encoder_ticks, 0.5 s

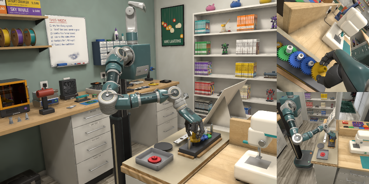R joints 33 47 -48 108 27 -70 50, 546 -180 100, -1 0 -100, 100 -3 -1, 31, tips 15 24 124, 24 70 125, 6 70 125, -10 41 64, -21 40 57. Torso joints 838. Base. Camera 990 -1192 550, -59 78 -20, 80 60 -5
2419,2582,1506,3273,2358,1247,2616,31,15,24,124,24,70,125,6,70,125,-10,41,64,-21,40,57,838,0,0,2048

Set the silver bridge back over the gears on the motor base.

2443,2584,1518,3324,2379,1183,2624,42,15,18,124,24,76,125,6,76,125,-10,41,66,-21,39,60,838,0,0,2048
